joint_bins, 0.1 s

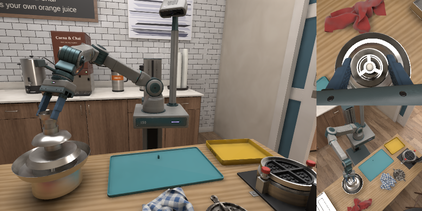R joints 84 59 83 92 102 -55 38, 595 -380 1077, 49 -24 -84, -44 -90 0, 57. Torso joints 543. Camera 1165 -52 1254, -97 7 -25, 7 100 1

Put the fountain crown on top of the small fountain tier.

128 128 128 128 128 128 128 190 128
